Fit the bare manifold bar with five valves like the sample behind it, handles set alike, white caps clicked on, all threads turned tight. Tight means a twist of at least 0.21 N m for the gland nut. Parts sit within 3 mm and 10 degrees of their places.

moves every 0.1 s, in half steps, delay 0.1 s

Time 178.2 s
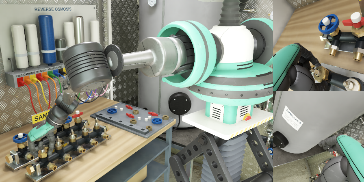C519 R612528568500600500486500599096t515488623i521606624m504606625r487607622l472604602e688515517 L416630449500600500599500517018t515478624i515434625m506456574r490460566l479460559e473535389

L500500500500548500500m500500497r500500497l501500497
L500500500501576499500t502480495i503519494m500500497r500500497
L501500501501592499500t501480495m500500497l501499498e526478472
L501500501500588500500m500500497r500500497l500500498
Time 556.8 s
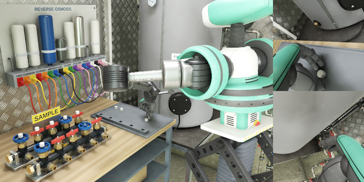C519 R638549599500600500486500599096t515488623i521606624m504606625r487607622l472604602e713539546 L520645567500600500513500401023t516471623i523433625m507433625r491460563l479460557e481566474

Lt500496499i500503500m500503499r500500497l501499498
Lt500497500i500503500m500503500l500499498
Lr499500497l500500498
Lt500496499i500503500m499503500r499499498l500500498
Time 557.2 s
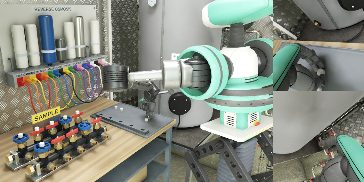C519 R638549599500600500486500599096t515488623i521606624m504606625r487607622l472604602e713539546 L520645567500600500513500401012t516464622i523437624m507437624r491460560l479459554e481566474

Lt500495498i500503499m499504499r500499498l500499498
hold
L499496499t500495499i500503500m500504499r500499499l500499499
L496478496r499499499
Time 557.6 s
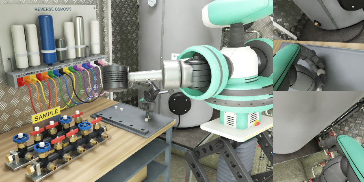C519 R638549599500600500486500599096t515488623i521606624m504606625r487607622l472604602e713539546 L520645567500600500513500401010t516463622i523439624m506438624r490459557l479459552e481566474

L489458489r499499499e496472476
L465450462500504500500t500493498i500503499m500504499r500498499
L440454433500506500500
L421456412499506499500i499503499
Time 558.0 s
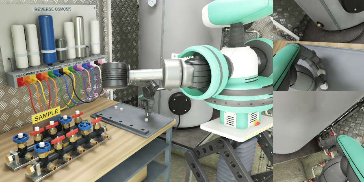C519 R638549599500600500486500599096t515488623i521606624m504606625r487607622l472604602e713538546 L517638564500600500512500401010t516463623i523440625m506439624r490458556l478458551e481562468

L414454402499508499500i499503499m500503499
L410452400499508499500t500499500
L410452400500508500500t499506504i501500502m501501502r500503510l501503508
L410452403500508500500t499505503
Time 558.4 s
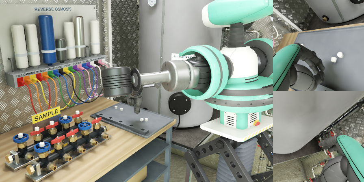C519 R637549598500600500486500599096t515488623i521606624m504606625r487607622l472604602e713539546 L500629545500600500507500400000t516457621i523443623m506443623r490457556l478458551e487560439

L409452402499510499500t499502502i501502501m500502501
L407452400499510499500t500497501i500505500m500505500l500500502e563520427
L424460417t500496500i500506500m500505500e548522447
L459480456i500504500m500502500
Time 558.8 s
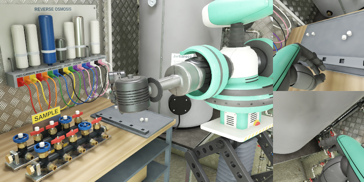C519 R638549599500600500486500599096t515488623i521606624m504606625r487607622l472604602e713539546 L482619525500600500501500400001t515461624i524445626m506445625r490460566l479461559e500563419

L487496487497502500500t500495498i499503499m500502499
Lt501490497i499505498m499504498r500500498l500500498
Lt501489497i499505498m499505498r500500497l501500497
Lt500496499i500502499m500502499r500500497
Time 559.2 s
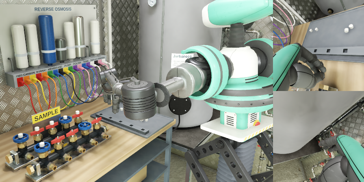C519 R638549599500600500486500599096t515488623i521606624m504606625r487607622l472604602e713539546 L477617519500600500500500400000t515458624i523448626m507448625r490460566l479461559e503564416

Lr500500498l501500498
Lt500501500i500497501m500502498r500500498
Lt500514503i501484504m499509489r500500499
Lt500525503i499466503m498514472r500500501
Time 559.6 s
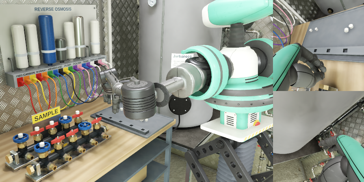C519 R638549599500600500486500599096t515488623i521606624m504606625r487607622l472604602e713539546 L477617519500600500500500400000t515457624i524448625m506448625r490460562l479461556e503564416

Lt498544500i493456498m499508461r500500503l500500502
Lt501535498i492468496m501499465r499499504
Lt501528496i495480496m502496482
Lt501515496i496489496r500500502l500500502
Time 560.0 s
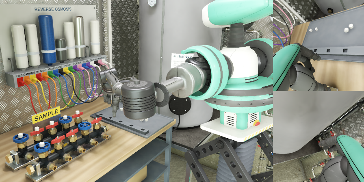C519 R638549599500600500486500599096t515488623i521606624m504606625r487607622l472604602e713539546 L477617519500600500500500400050t514498626i519405627m505460583r490460564l479461557e503564416

Lt500508498m500499497
Lm500499497
hold
Lt500499500i500501500
